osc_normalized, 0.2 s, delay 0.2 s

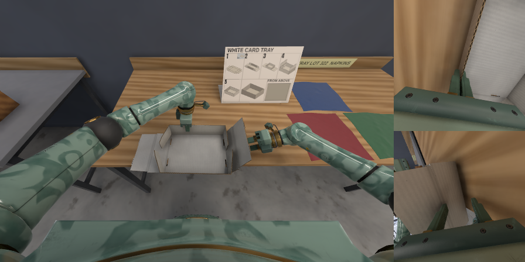R 421 -196 55, 2 86 -50, -1 -50 -86, 55. L 524 46 52, -5 1 -100, -100 2 5, 2. Base. Head 0 54. Camera 136 0 571, 58 0 -81, 0 -100 0

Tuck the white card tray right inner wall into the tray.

[-0.003, -0.109, 0.006, 0.091, 0.002, 0.000, -0.01, 0.000, 0.000, 0.000, 0.000, 0.000, 0.000, 1.00, 0.000, 0.000, 0.000, 0.000, 0.000]
